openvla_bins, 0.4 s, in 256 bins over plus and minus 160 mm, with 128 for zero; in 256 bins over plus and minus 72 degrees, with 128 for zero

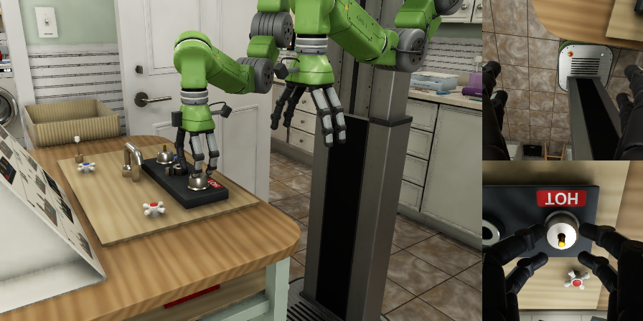R -102 15 900, -1 94 34, 55 29 -78, 34, tips 19 -25 147, 18 25 147, -18 26 147, -18 -26 147. L 131 -62 790, -1 94 34, -61 -27 75, 126, tips 18 74 147, 18 -74 147, -18 -74 147, -18 74 147. Base. Camera 406, 1 -94 -34

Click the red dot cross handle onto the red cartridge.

89 141 91 128 99 117 70 128 128 128 128 128 128 128 128 128 128 128 128 128 128 128 128 128 128 255 128 128 128 128 128 128 128 128 128 128 128 128 128 128 128
